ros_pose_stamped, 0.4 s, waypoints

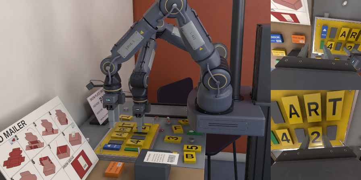R 383 122 843, -1 0 -100, -1 -100 0, 43. L 439 340 956, 0 0 -100, -1 -100 0, 51. Base. Camera 91 1421 1413, 22 -93 -28, -97 -22 -4
right_pose: {position: {x: 0.3828, y: 0.1216, z: 0.8434}, orientation: {x: -1.000, y: 0.005, z: 0.003, w: 0.001}}
right_gripper: {position: 0.0430}
left_pose: {position: {x: 0.4393, y: 0.3398, z: 0.9563}, orientation: {x: -1.000, y: 0.003, z: 0.001, w: 0.000}}
left_gripper: {position: 0.0510}
base: {forward: 0.0000, left: 0.0000, turn_left: 0.000}

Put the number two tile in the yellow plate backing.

right_pose: {position: {x: 0.3814, y: 0.1210, z: 0.8324}, orientation: {x: -1.000, y: 0.006, z: 0.002, w: 0.001}}
right_gripper: {position: 0.0332}
left_pose: {position: {x: 0.4393, y: 0.3398, z: 0.9562}, orientation: {x: -1.000, y: 0.003, z: 0.001, w: 0.001}}
base: {forward: 0.0001, left: 0.0001, turn_left: 0.000}
